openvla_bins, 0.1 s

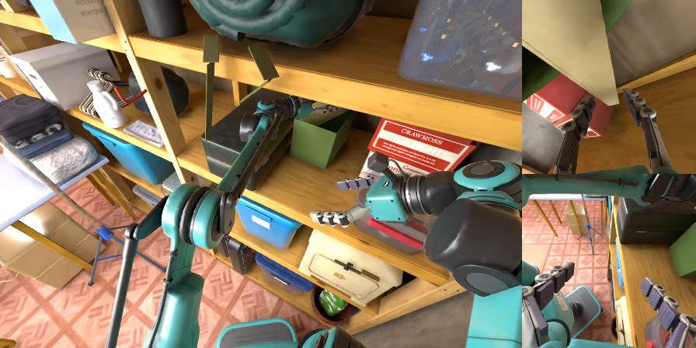R 151 60 477, -60 15 79, 66 -46 59, 116. L 258 -272 727, 93 -29 22, -33 -93 17, 56. Camera 619, 0 -69 -73

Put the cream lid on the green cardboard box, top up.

128 128 128 128 128 128 255 128 128 128 128 128 128 47
